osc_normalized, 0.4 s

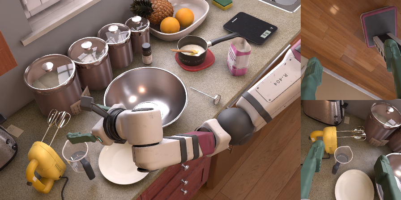R 649 -224 293, 61 -57 -56, -68 -73 0, 83. L 271 288 330, 0 0 -100, 0 -100 0, 100. Camera 546 265 923, -7 -64 -76, -98 18 -6

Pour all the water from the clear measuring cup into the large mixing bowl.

[0.001, -0.003, -0.221, 0.000, 0.000, 0.000, -0.66, -0.001, -0.003, -0.220, 0.000, 0.000, 0.000, -1.00]
